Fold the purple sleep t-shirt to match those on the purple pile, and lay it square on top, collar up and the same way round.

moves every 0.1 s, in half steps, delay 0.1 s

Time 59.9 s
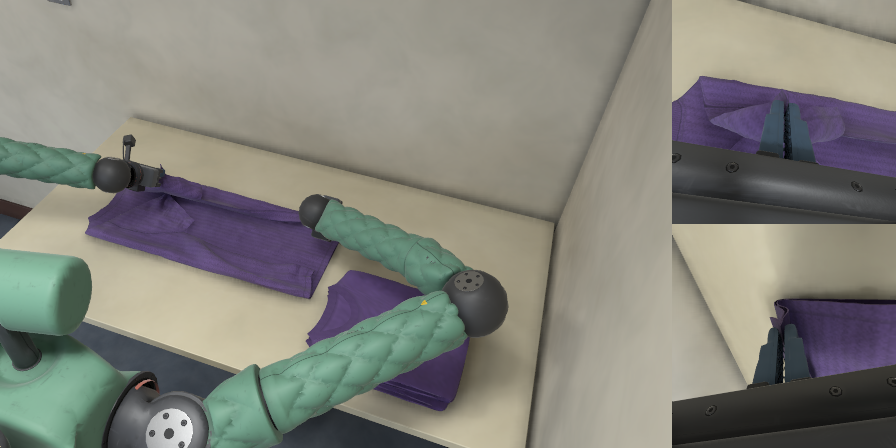C544 R510788544522577560474564428004e568706413 L388769570527559576594500466003e252704511

R496510486 L486546462e500522506
R496510488 L488548466
R496510490 L492546472
R498510492 L492542478
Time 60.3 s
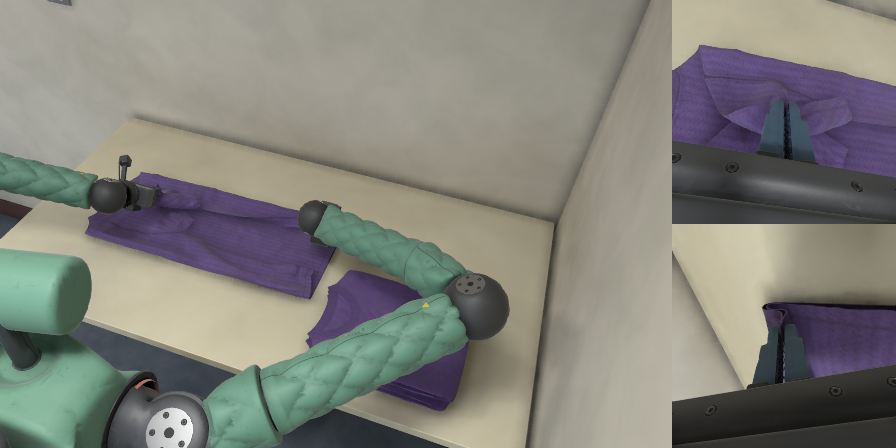C544 R509791541522577560474564428004e568707412 L385779563527559576594500466003e250709511

R498506494 L494538482e508518510
R498506494 L496532486
R498506496 L496528490
R500504496 L496524492
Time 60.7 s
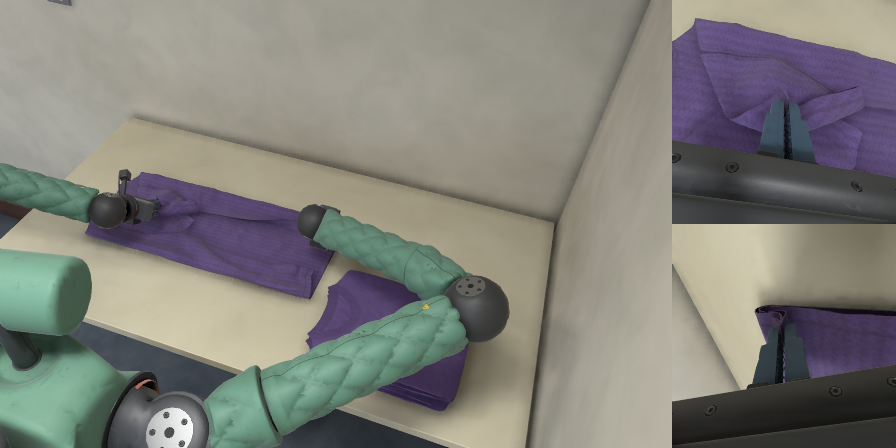C544 R509793540522577560474564428004e569709412 L384787560527559576594500466003e250713512

R500502496 L498518494
R500502496 L500512496
L500506498
hold
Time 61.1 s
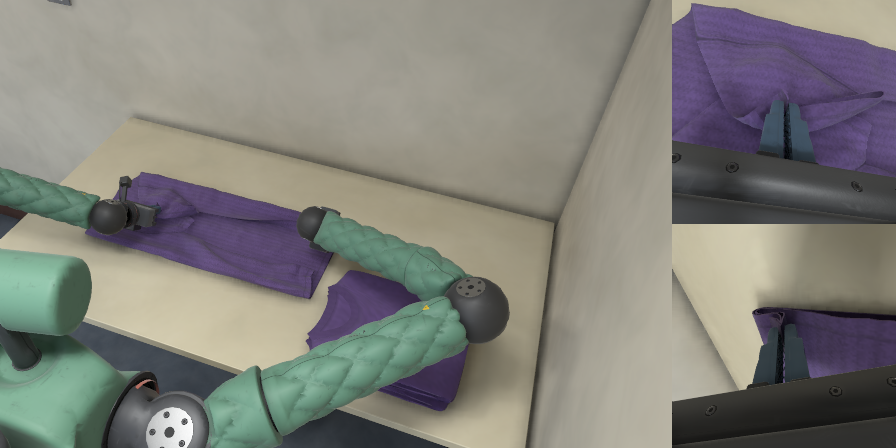C544 R509794540522577560474564428004e569709412 L384791559527559576594500466003e250716513

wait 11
R498496498502500500516 L500498498500500500518
hold
R500498498
hold
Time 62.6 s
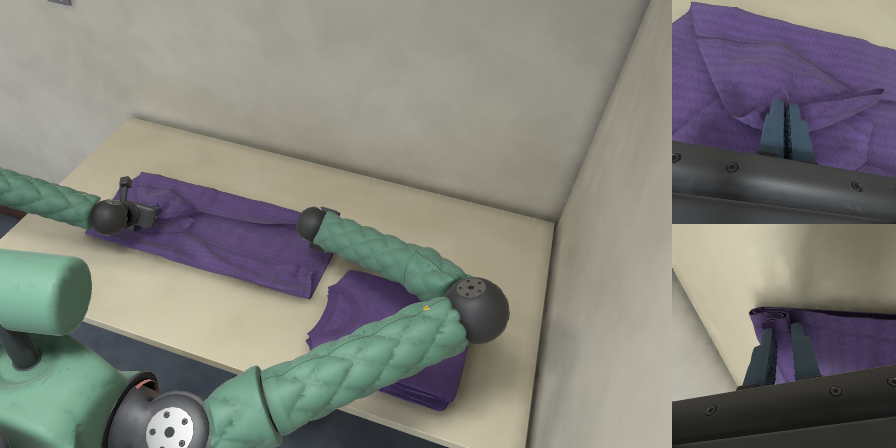C544 R509794540522576561474564428020e569710412 L384792559527559576594500466011e250717513

hold
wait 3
R498496496498500500500 L498496496
R496496492496500502500 L496496490498500502500
R494496486494500502500 L496494484496500502500
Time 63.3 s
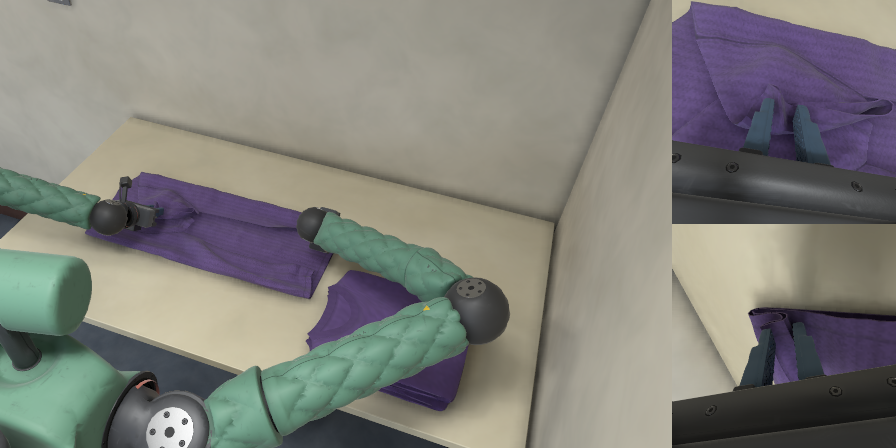C544 R509794540522577560474564428020e569710412 L384792559527559576594500466021e250717513

R492498478490500504500 L494494478494500502500e502490500
R490498472486498506500 L492494472490500502500e502486498
R488496466482498506500 L490492468488500504500
R486496462480500506500e494482506 L488488470486500504500
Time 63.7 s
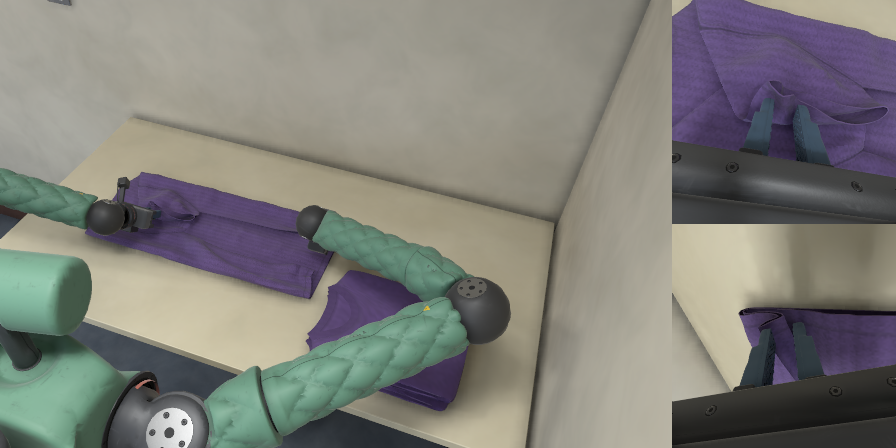C544 R507794536519581555472558423020e569708411 L383791555526563573594500466021e249715512

R484496462478500508500e492484508 L488488474484500506500
R482496462478500508500e492488510 L488486474484500506500
R482494464478500508500e492490512 L490484474484500506500
R480490468478500508500 L488480476482500506500
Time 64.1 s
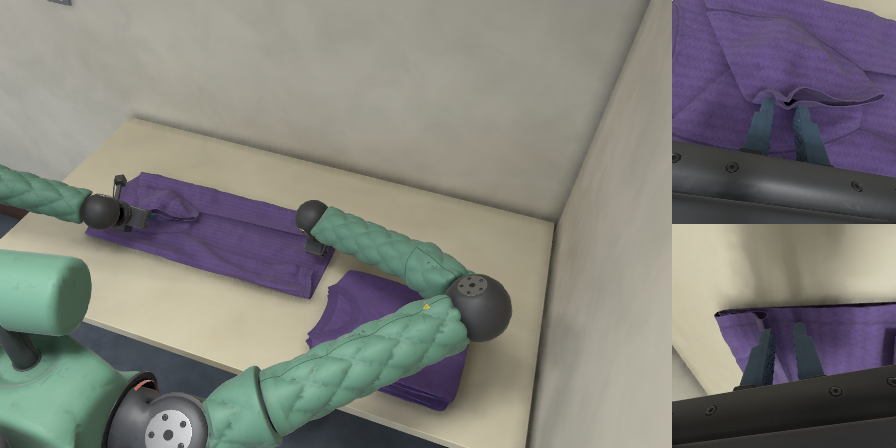C544 R504794528515590542470544416020e568705410 L380789549524571566594500466021e247711509

R482486476480496506500 L488478478482500506500
R484482482480492504500 L486476480482500506500
R486476488482490504500 L486476480482500506500
R486466492484488502500 L486472482482500506500e500476492
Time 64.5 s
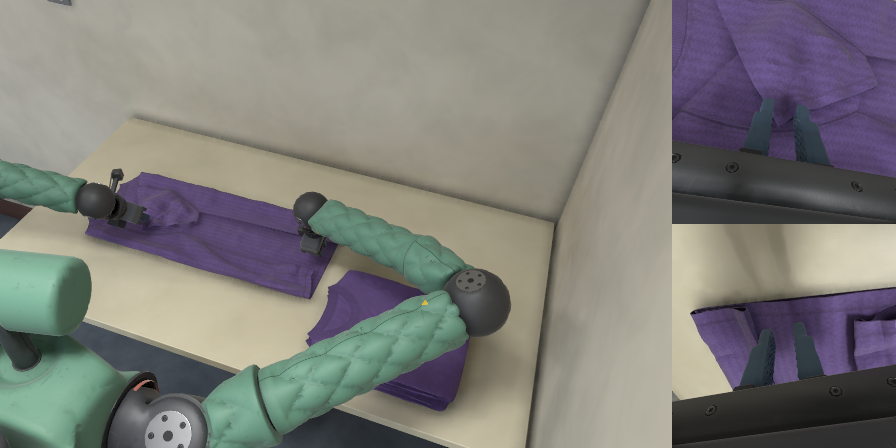C544 R500792523510595528470530409020e567702411 L378785545520580556594500466021e245707506

R486458496486488502500 L486472486484500508500
R484454498488488502500 L486470490484500506500
R486456498490488502500 L488474492486500506500
R488462500492490500500e486482520 L490478494490500504500
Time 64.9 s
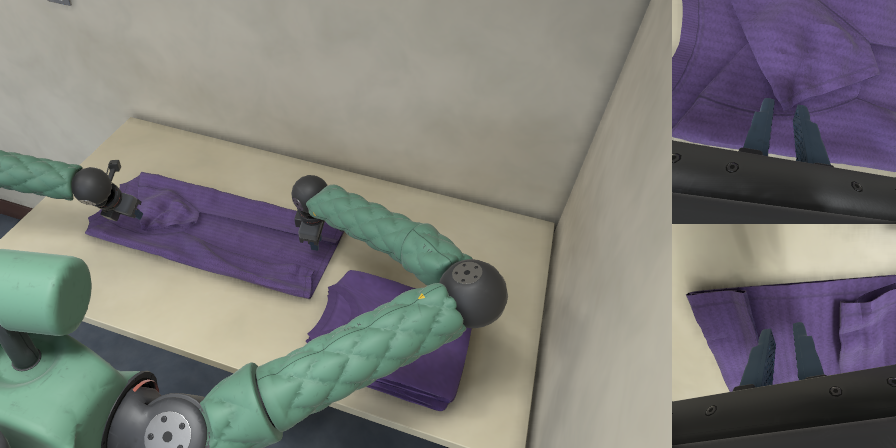C544 R497784522506598518478519404020e565698413 L375780542516587546594500466021e244703504

R492470500494494500500 L494484496492500502500
R496480500496496500500 L496488498494500502500
R498490498
hold
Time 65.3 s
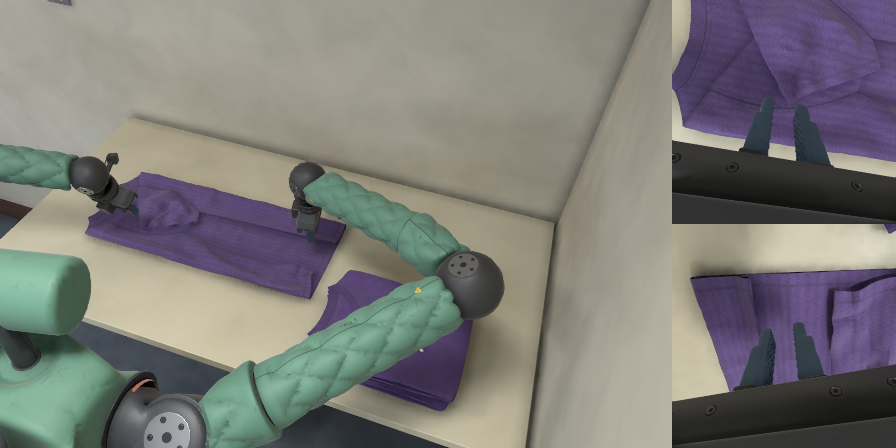C544 R495778523505599514483515402020e564695414 L373777541515591540594500466021e243701502

L500496498
hold
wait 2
R502498500
hold
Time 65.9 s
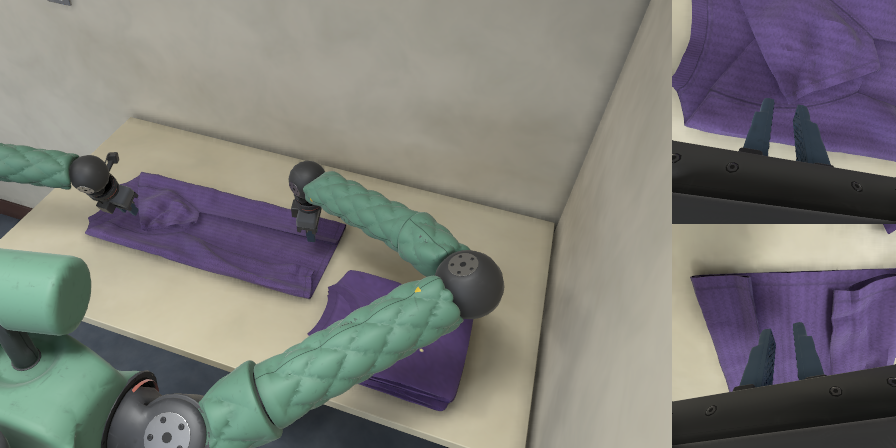C544 R495778523505599514484514402020e564695414 L373776542514591540594500466021e243701502

R502498498
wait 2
R494496506498498500520 L496498498500500500518
R486494514498496500500 L494498498
R478492522498494500500 L490498500498500500500
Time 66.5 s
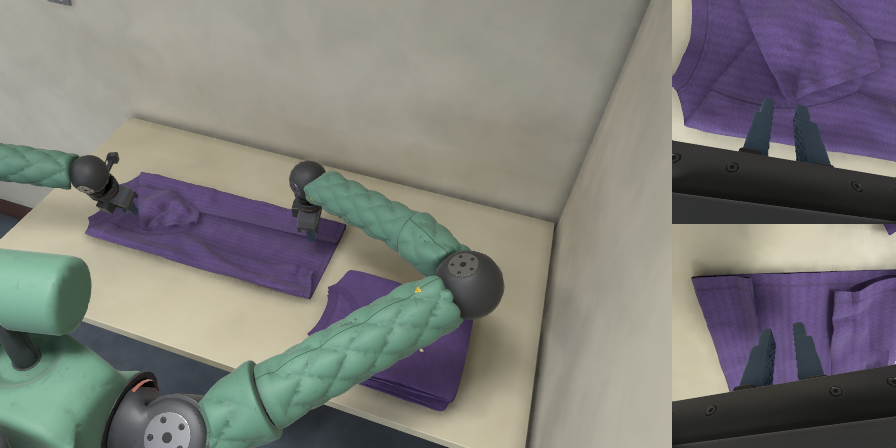C544 R495778523505599513484514402020e563695415 L373776541514591540594500466021e243701502

R476490528498490500500 L486496500496500500500
R468488536498488500500 L482496498496500502500
R462486542498486500500e466492560 L482498498496500502500
R454486548498484500500e458492568 L480498500494500502500
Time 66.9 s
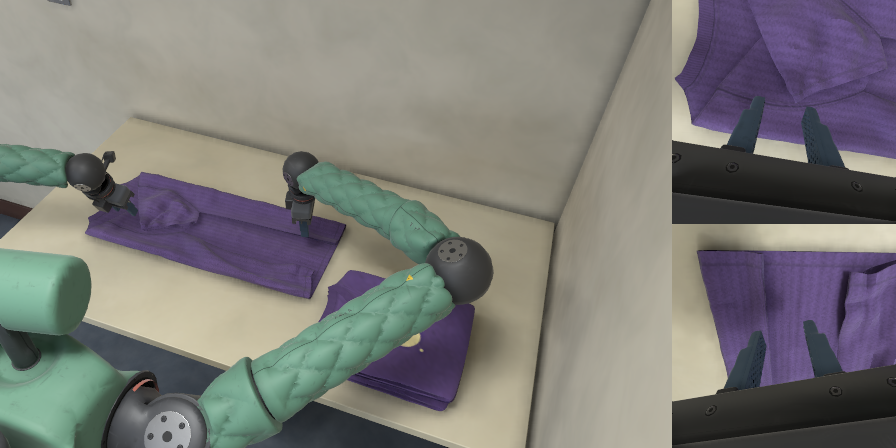C544 R490776530504599512491512401040e560694423 L370776542514592538594500466039e240703500

R448484556496482500500e454498576 L476498500494500502500
R444486558496482500500e452502578 L474498498494500502500
R444486558496480500500e448502578 L476498498494500502500
R444488554496480500500e448506574 L476500500494500502500
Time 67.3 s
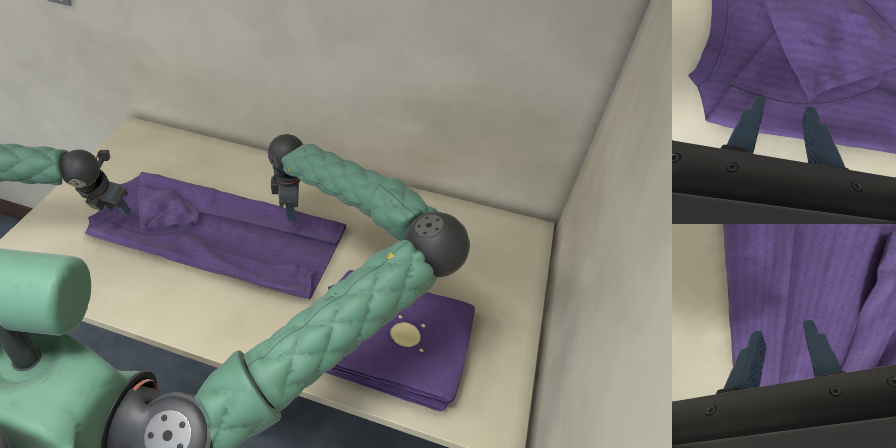C544 R479774542503600509503509400040e551692436 L365777542513593534594500466039e236705498

R442488554496480500500e446508572 L478500498494500502500
R440490552496480502500e444510570 L478498498494500502500
R440490550496480502500 L478498500494500502500
R440490546498480500500 L480498500492500502500e494502496
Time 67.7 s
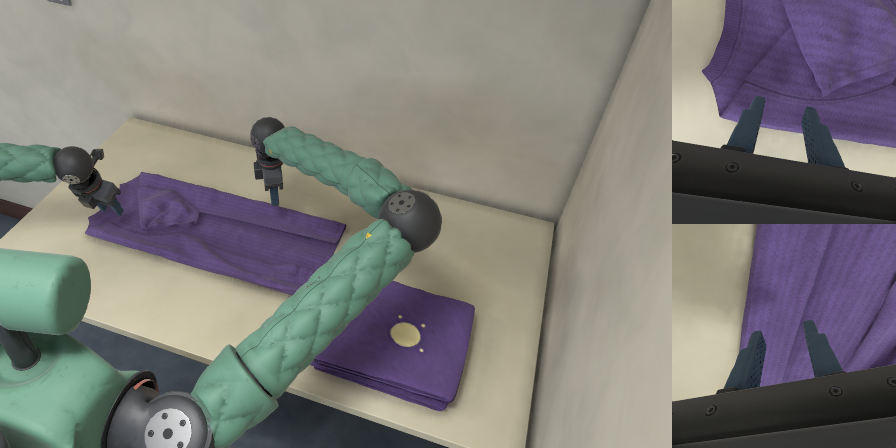C544 R467772553501600506518506402040e540691450 L360777542511595529594499466039e233707495

R438492544498480500500 L482500500492500502500e496500498
R436494542496480500500 L482500498494500502500e496504498
R434494540496480500500 L482500498494500502500e496506498
R432494538496480500500 L484500498494500502500
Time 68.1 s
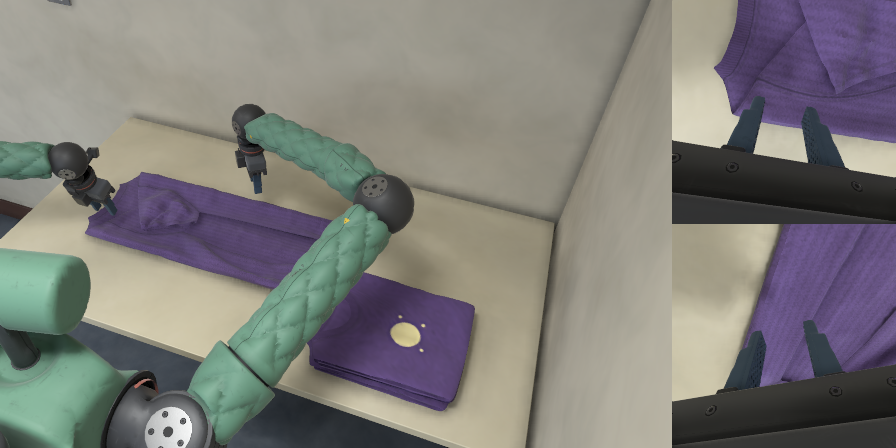C544 R453771564500600503532503405040e529693462 L356778543510596524594499466039e231708492

R432494534496480500500 L486500498494500502500
R432498532498480500500 L486500500494500502500
R432496528500480500500 L486502500494500502500
R426498526500478502500e430520550 L488502498494500502500
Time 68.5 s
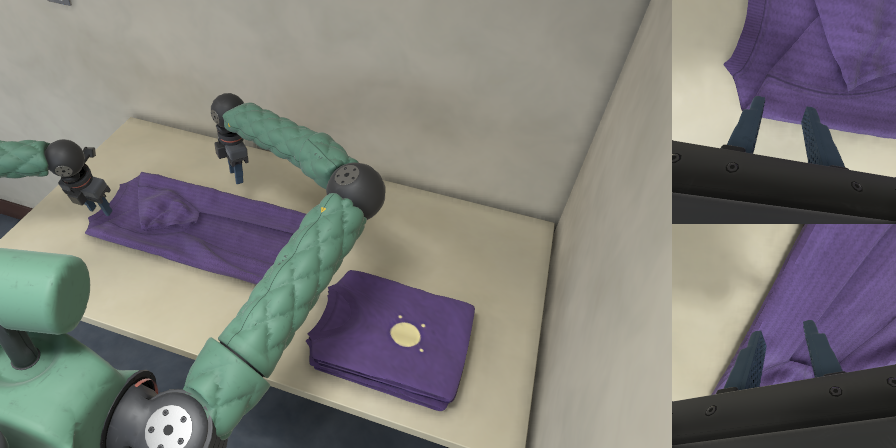C544 R439770572500600500545500411040e516695472 L352779543509598520594498466039e229709491

R426500526500478502500e428518548 L488502498492500502500
R424500526500478500500 L490502498492500502500
R422500526502478500500 L492502500494500502500
R420502524502478500500 L492502498494500502500
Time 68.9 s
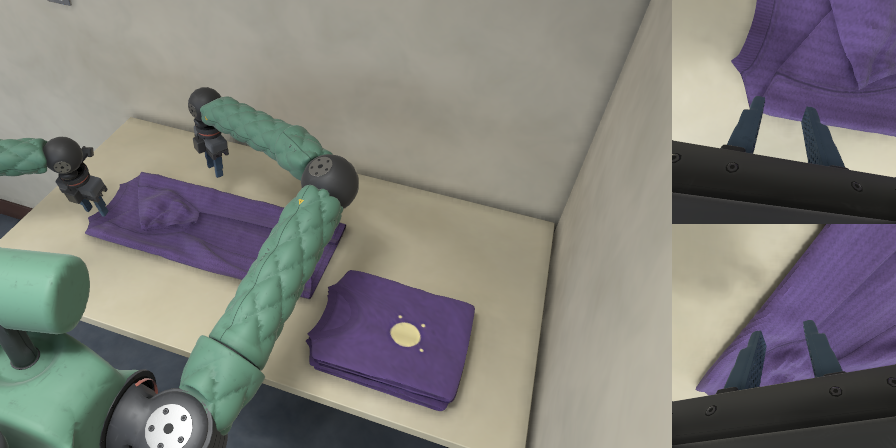C544 R423771578500600499559499419040e503697481 L349780544508599514594497466039e228710490

R422504524500480500500 L492502498494500502500
R420506522500480500500 L494502498494500502500
R420506522502478500500 L496502500494500500500
R420506520502478500500e414526532 L498504500494500500500
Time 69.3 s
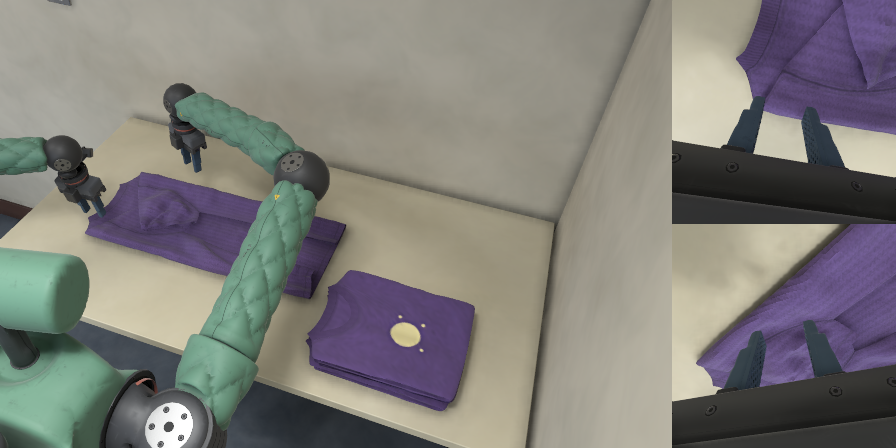C544 R406772584500600499571499430040e489701489 L348781544507599510594497466039e228710491

R422508520500478502500 L498506498494500502500e506512512
R426510518500478502500 L498508498496500502500e508518514
R428514518502478500500 L498512498496500502500e508520514
R434512516502480500500 L498516498496500500500
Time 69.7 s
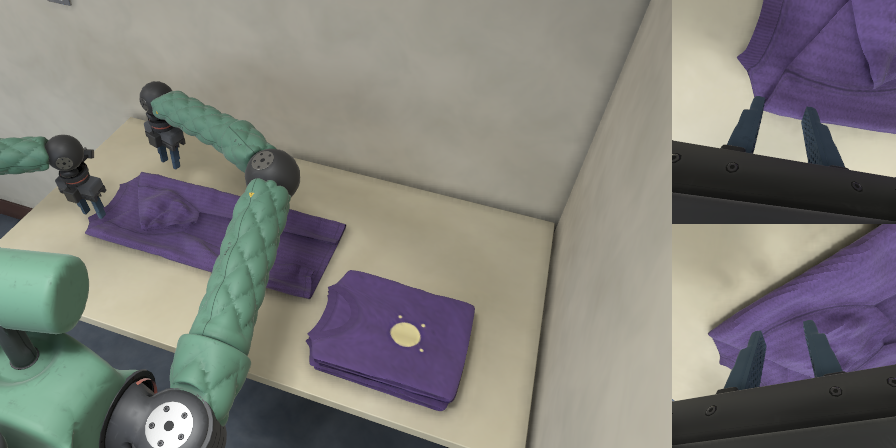C544 R389775589500600499582500442040e473705494 L347783544506600506594496466039e229712492

R436514512500480500500 L500518498496500500500
R440518512500480500500 L500520498496500500500
R448522510500482498500 L500520498496500500500
R458532508500486496500 L500518498496500500500
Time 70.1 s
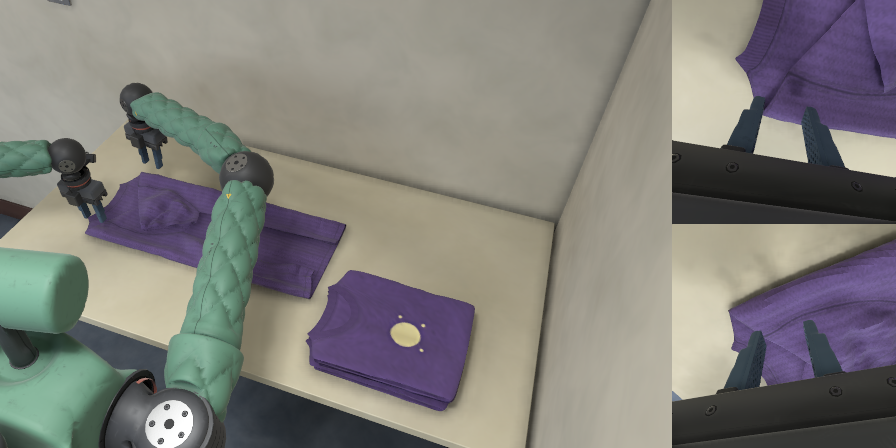C544 R375779592500600499589499455040e459710498 L346787544506600502594496466039e229715493

R466542504500490496500 L500516500496500502500
R472548502500492496500 L500514498
R480544502500492496500 L500512498498500500500
R484534500500494498500 L502508498
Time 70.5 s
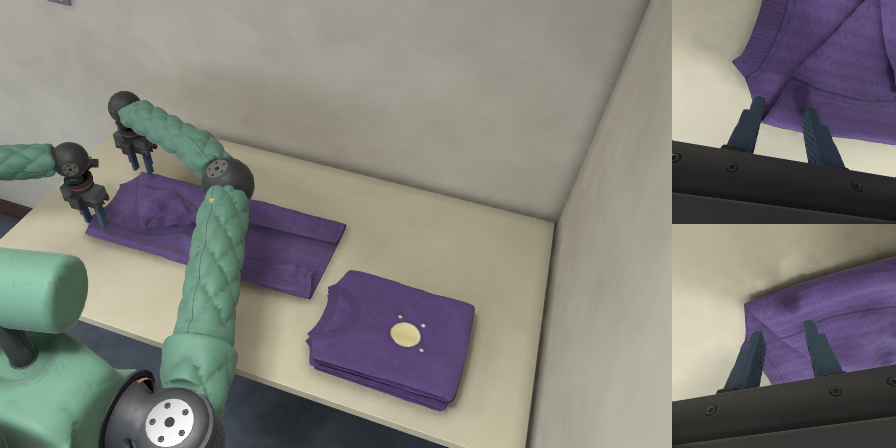C544 R367788594503600498593496463040e448716499 L346792544505600499594495466039e230716494

R490522500500496498500 L502504498
hold
R500502496
hold
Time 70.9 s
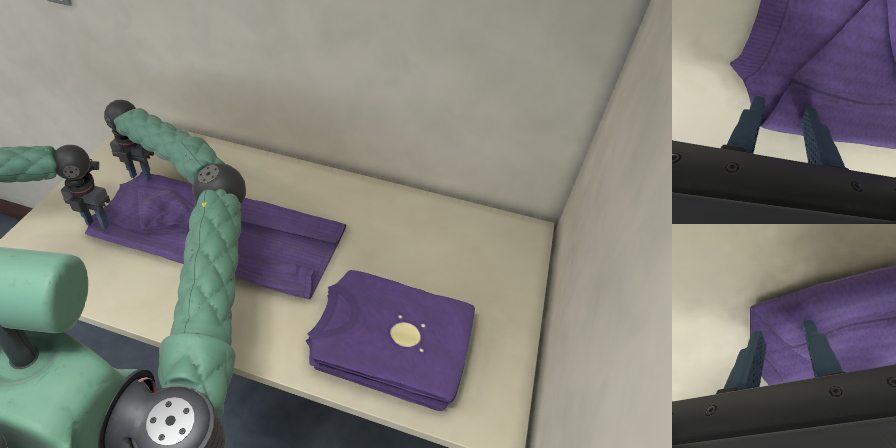C544 R364794595505600498594494466040e444720500 L346794545505600499594495466039e230716494

hold
hold
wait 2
R502494496 L502496498
hold
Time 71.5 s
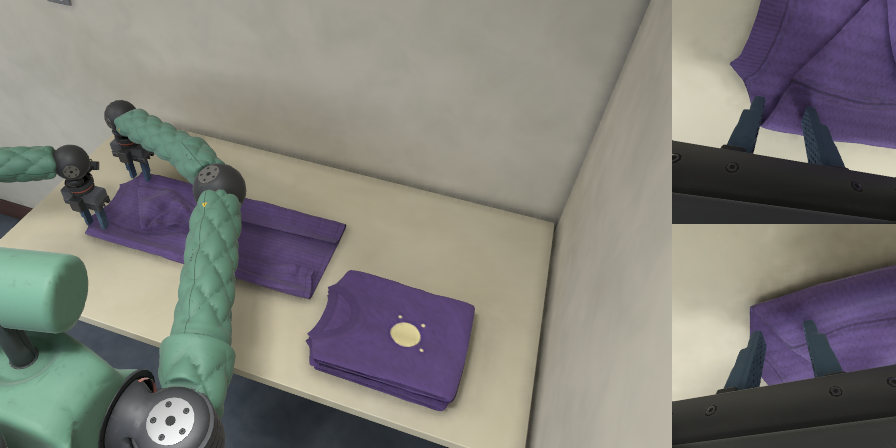C544 R364794595505600498594495466040e444720500 L346794545505600499594495466039e230716494

hold
hold
R502500498 L502500496
R502506498 L502504496
R500510498 L502510498498500502500
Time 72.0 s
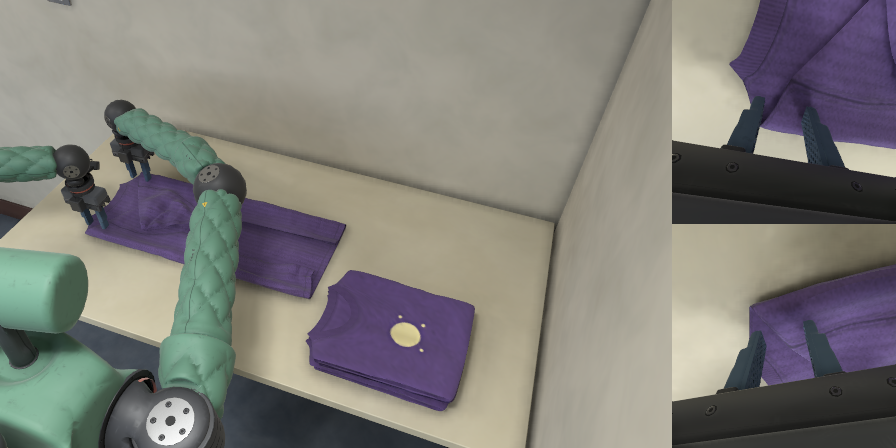C544 R364794595505600498594495466040e444720500 L346794544505600499594495466039e230716494

R500512498 L500512498
R500512498 L500512496
R500510498 L500510496
R500508496 L502508498
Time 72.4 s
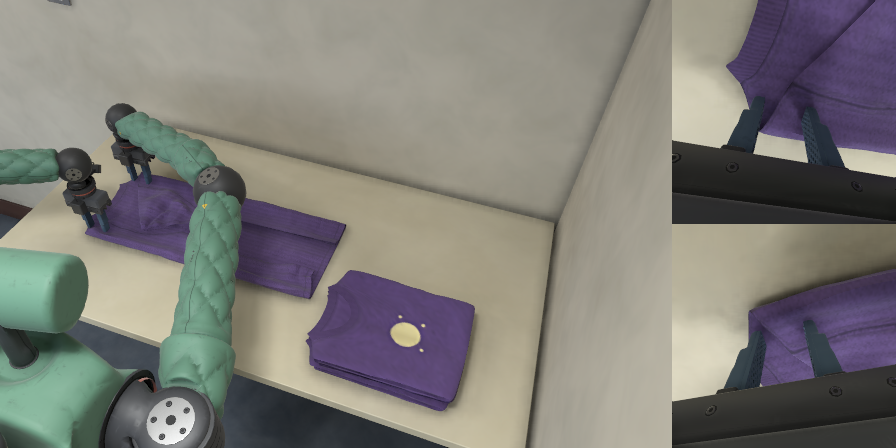C544 R364797595505600498594495466040e444722500 L346797544504600498594495466039e231717495

R502504496 L502504498
R502504496 L502504498
hold
hold
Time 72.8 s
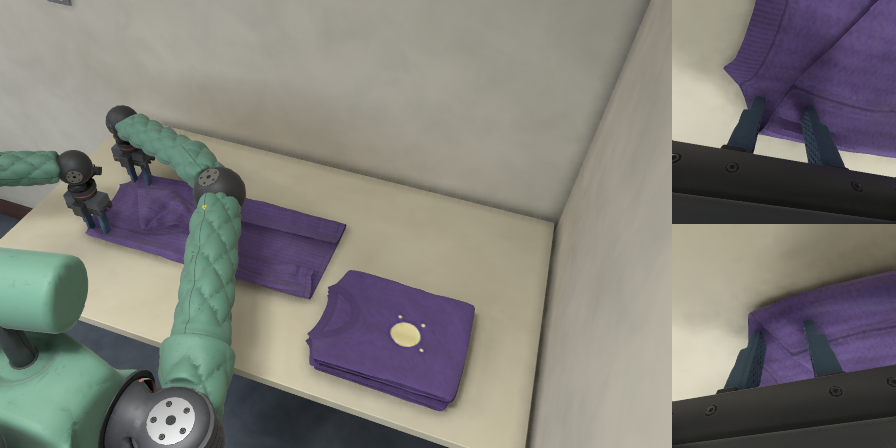C544 R364798595505600498594495466040e444723500 L346798544505600498594495466039e231717496

hold
L500502498
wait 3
R502504496500500500497 L502502498500500500497
hold
R504502496 L504502496
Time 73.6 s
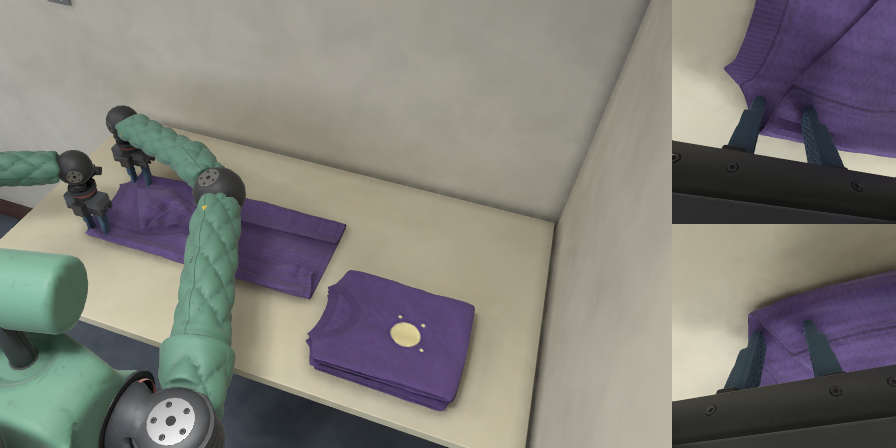C544 R364798595505600498594495466040e444723500 L346798544505600498594495466037e231717496

L504500496500500500497
R506502496
L502502496500500500497
R506502496500500500497 L504502496
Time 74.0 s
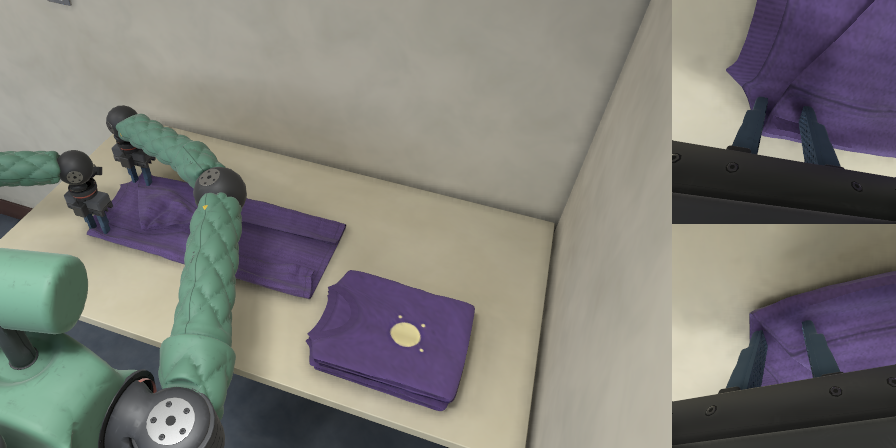C544 R365798595505600498594495466037e444723500 L347798544505600498594495466031e231717496

L504502496500500500497
R504502496500500500497
R504504496 L502502498500502500497
R504502496500500500497 L504502496
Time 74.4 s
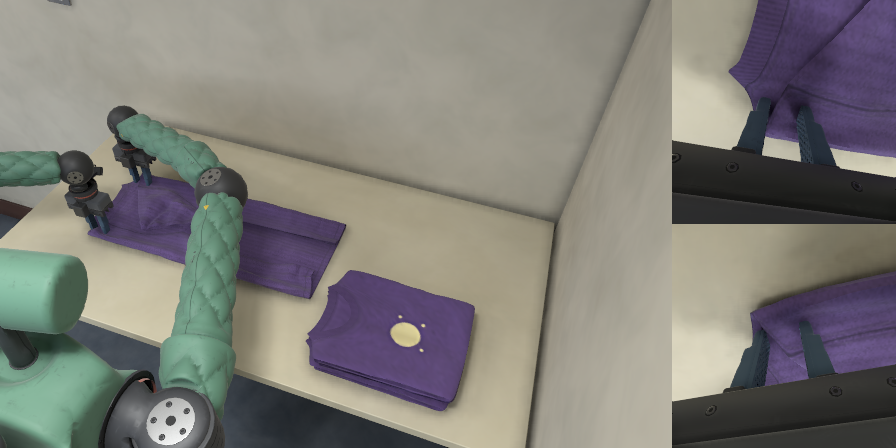C544 R365798595505600498594495466032e445723500 L347798544505600498594495466027e231717496

R506502494 L504502496500500500497
R504504494500500500497
R504502496 L502502496500500502497
R504502496500500500497
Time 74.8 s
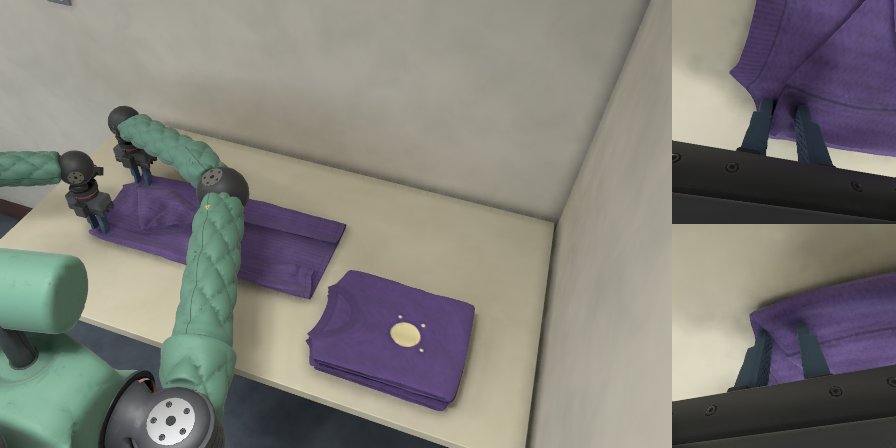C544 R366798594505600498594495466027e446723500 L348798544505600498594495466022e232717496

L504502496500500500497
R504504496500500500497
L502502496500500500497
R504502494500500500497
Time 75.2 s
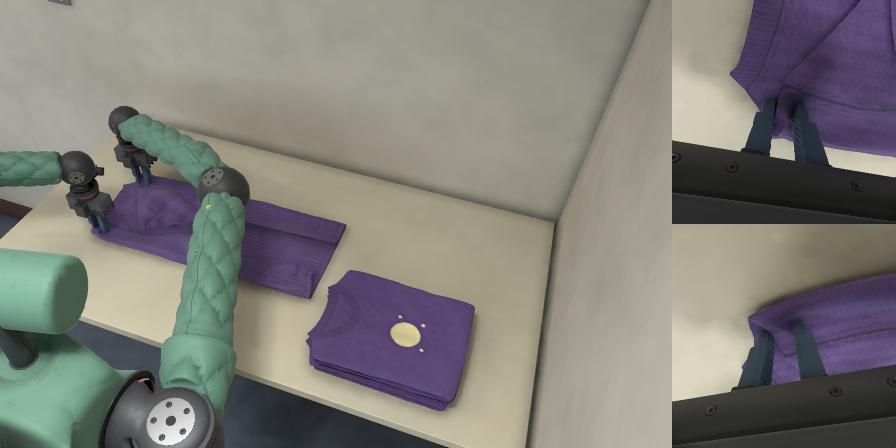C544 R366798594505600498594495466022e446723500 L348798544505600498594495466018e232717496

L504502496500500502497
R502504496500500500497
R504502496 L504502496500500500497
R504502496500500500497
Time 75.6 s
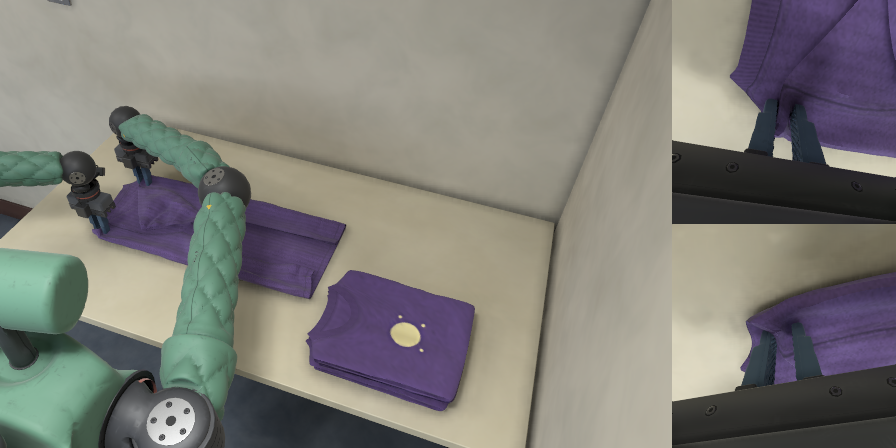C544 R367798594505600498594495466018e447722500 L349798543505600498594495466015e232717497

L502502496500500500497
R502504496500500500497
R504502496 L504502496500500502497
R504502496500500500497
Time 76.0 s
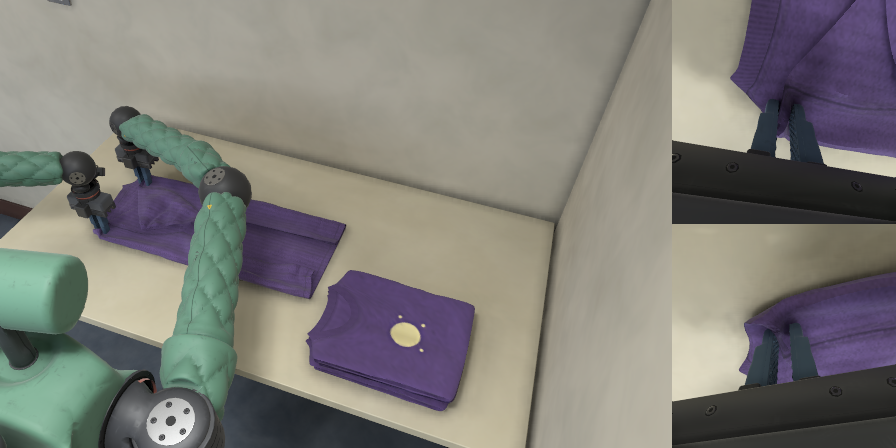C544 R367798594505600498594495466014e447722500 L349798543505600498594495466012e232717497

L504502496
R502502496500500500497 L502502496500500500497
hold
R502502496
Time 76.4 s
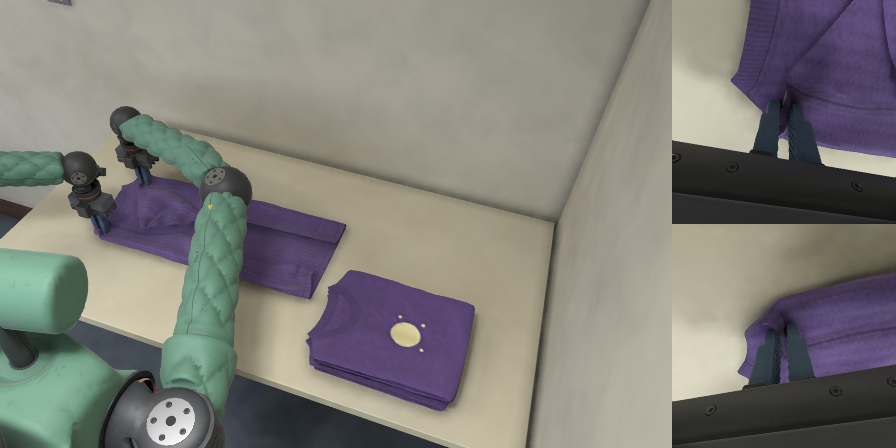C544 R367798594505600498594494466009e448722500 L350798543505600498594495466010e233717498

R502502496500500502497
hold
hold
hold
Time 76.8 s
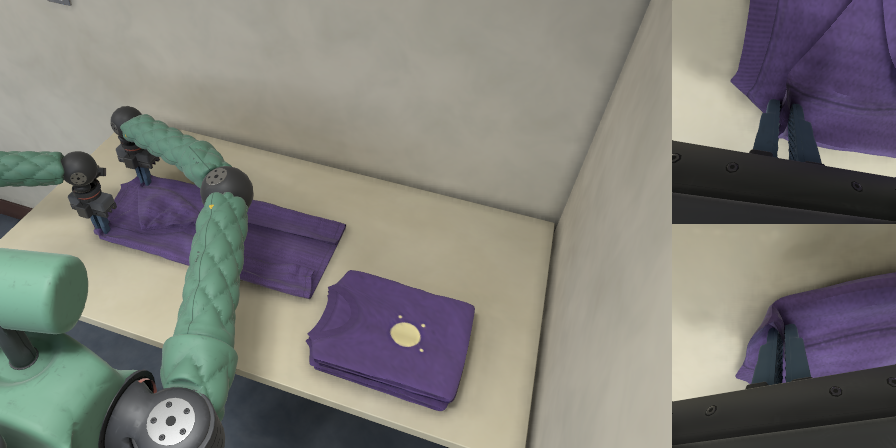C544 R367798594504600498594495466005e448722500 L350798543505600498594495466010e233717498

hold
R500496496500500500535
hold
R500490498
R500486498500500498500
R498482498
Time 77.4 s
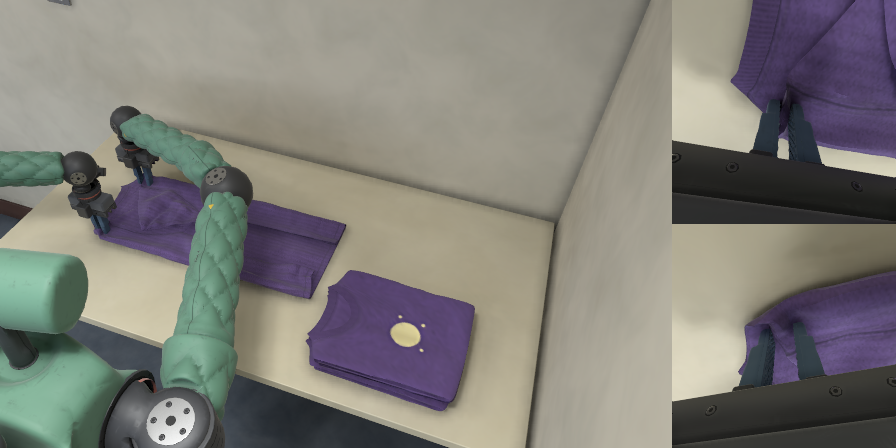C544 R367798594505600498594495466032e448722500 L350798543505600498594495466010e233717497

R496484500
R496490500
R496494500
R496496502500500498500
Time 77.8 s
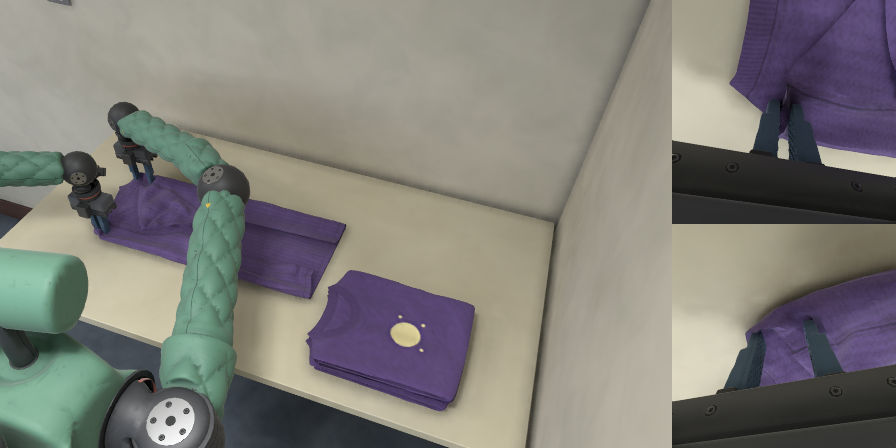C544 R366795594506600498594494466040e446721500 L350798543505600498594495466010e233717497

R494498504
R494500502
R498500502
hold
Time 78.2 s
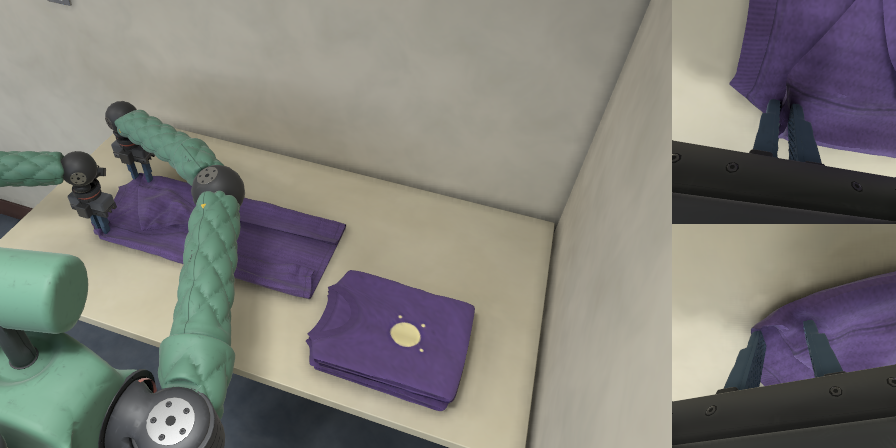C544 R365795595506600498594493466040e443722500 L350798543505600498594495466010e233717497

hold
R502498496
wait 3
R502498498
R502502496
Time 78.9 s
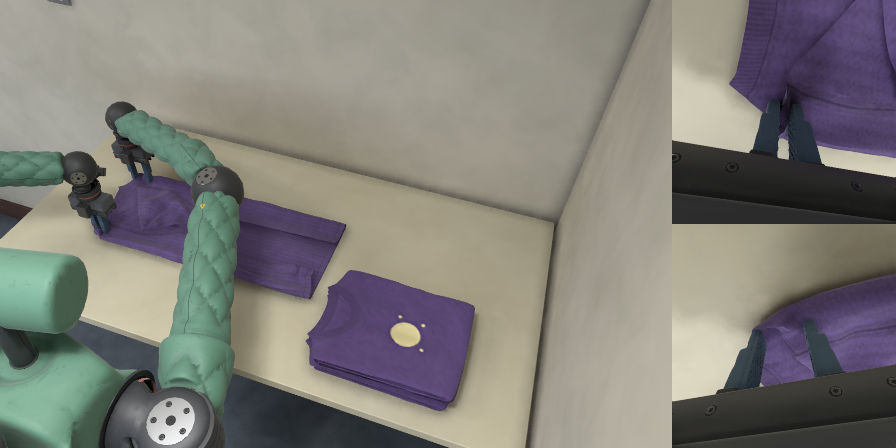C544 R365796596506600498594493466040e443722500 L350798543505600498594495466010e233717497

R502506496
R502506496
R500506496
R500504496
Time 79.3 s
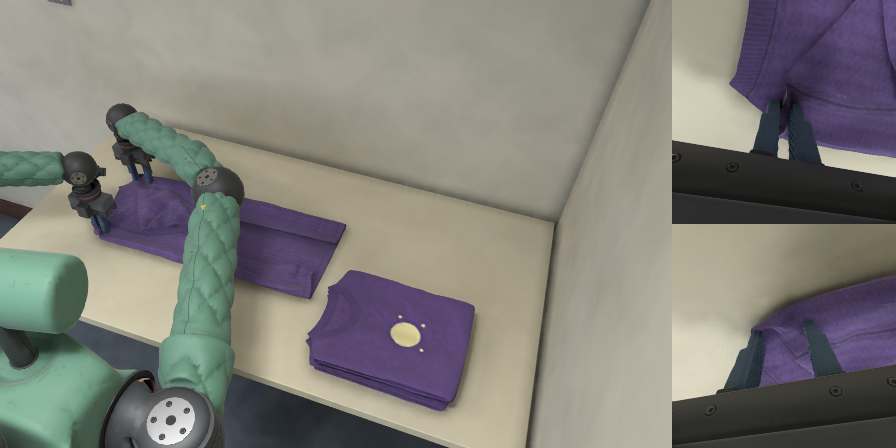C544 R365797596506600498594493466040e443723500 L350798543505600498594495466010e233717497

R502504496
R502504496
hold
hold
hold
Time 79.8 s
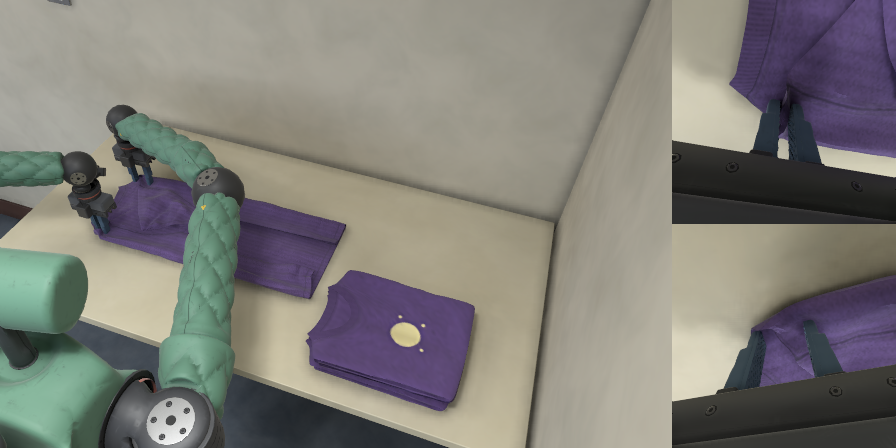C544 R365798595506600498594493466040e443723500 L350798543505600498594495466010e233717498

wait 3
R502504496500498498497
R504504496
R504502496
R506502496498500498497
hold
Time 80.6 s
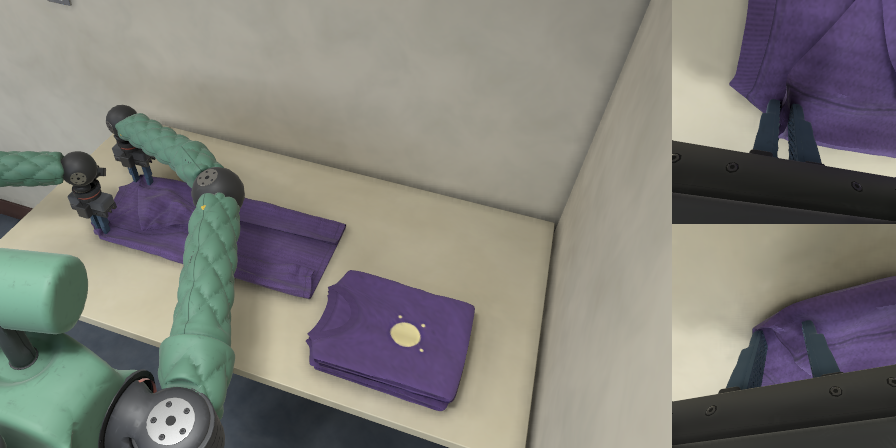C544 R365798595507600498594493467035e443723500 L350798543505600498594495466010e233717498

R504504496500500498497
R506504496500500498500
R506502496500500498497
R506502496
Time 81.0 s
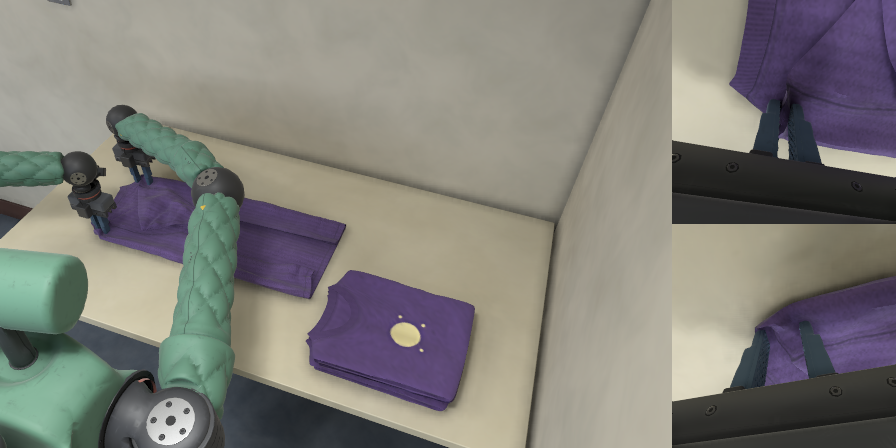C544 R366798595508600497594492467030e443723500 L350798543505600498594495466010e233717498

R506502496500500498497
hold
R506502496498500498497
hold
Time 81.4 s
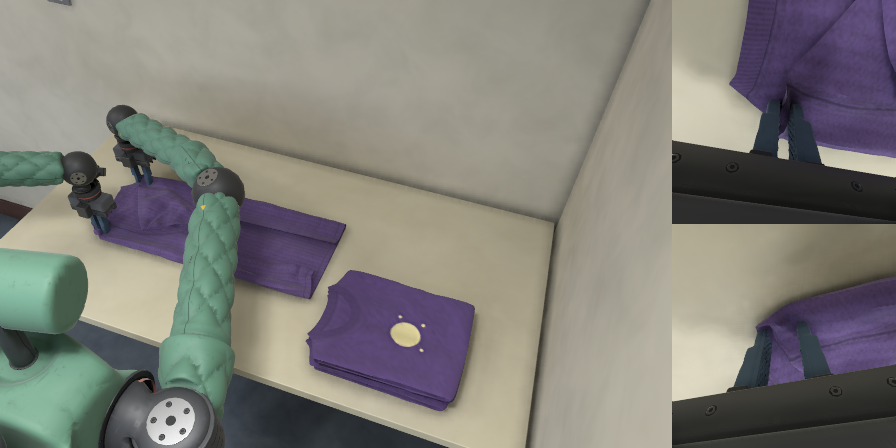C544 R366798595508600497594491467025e443723500 L350798543505600498594495466010e233717498

R506502494500500496497
hold
R504504496500500498497
R506502496498500498500
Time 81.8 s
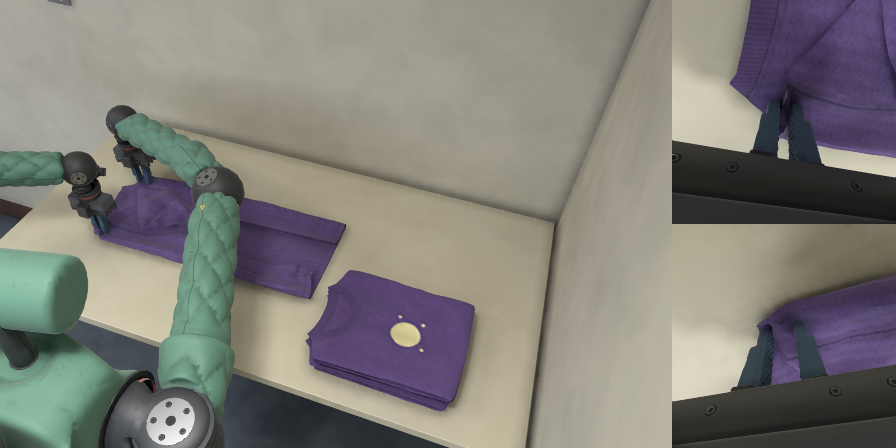C544 R367798595510599497594490467021e443723500 L350798543505600498594495466010e233717498

R506502496498500498497
R506502496500500498500
R504502496500500496497
R506502496
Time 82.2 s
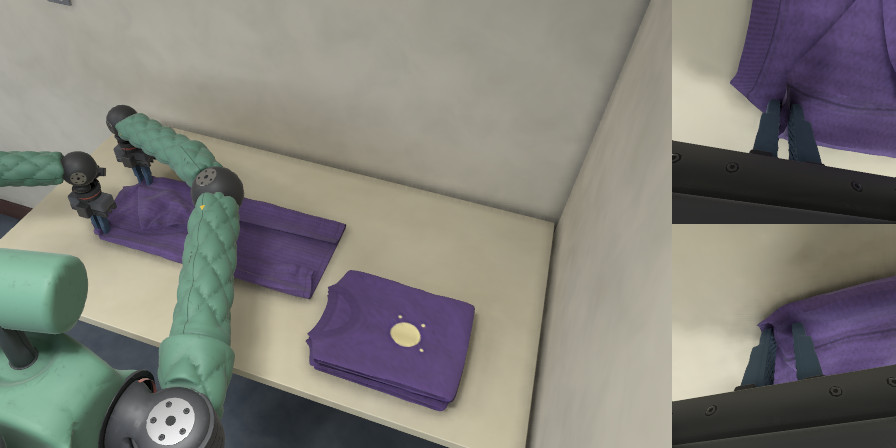C544 R367798594511599496594489467017e443723500 L350798543505600498594495466010e233717498

R504502496500500498497
R506502496500500498500
R506502496498500496497
hold
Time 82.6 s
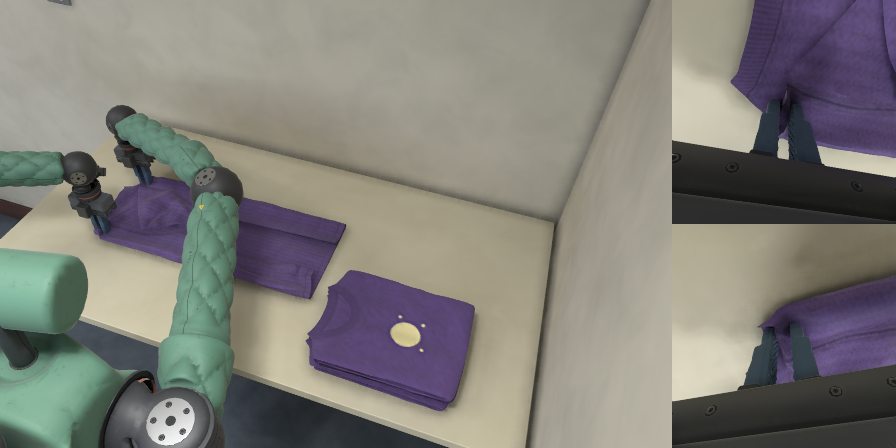C544 R368798594512599496594487467013e443723500 L350798543505600498594495466010e233717498

R504500496500500496497
R504502496500500496500
R504502496500500498497
hold
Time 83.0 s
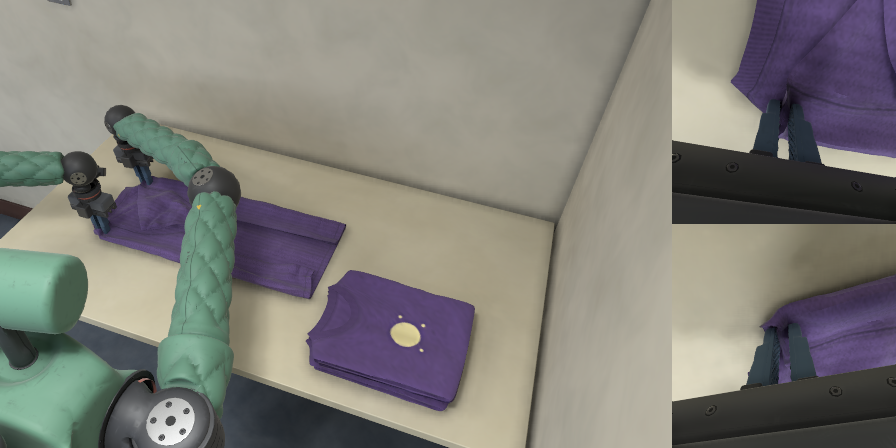C544 R368798594515599495593485467010e441722500 L350798543505600498594495466010e233717498

hold
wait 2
R502500498500502500495 L502502498500500500495
R502500498500502500495 L502502498500500500495
R502502498500500500500 L500502498500500500495
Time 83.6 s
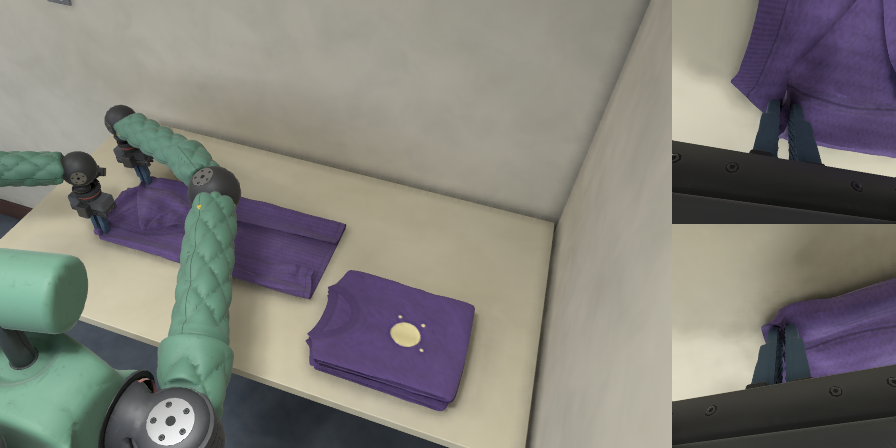C544 R368798594514599495593485467005e441722500 L350798543505600498594495466010e233717498

L500502496
hold
R502502498500500500490
hold
